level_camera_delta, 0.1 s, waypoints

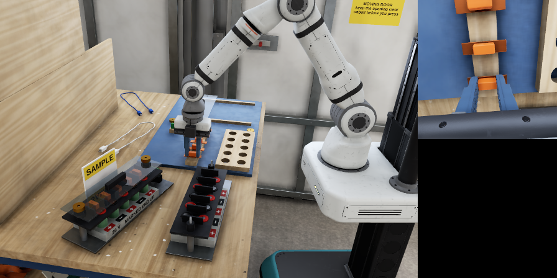R -38 622 1078, 0 100 0, 99 0 -17, 25. Camera 667, 1 47 88, 100 -2 0

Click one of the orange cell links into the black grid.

R500460490500500500475
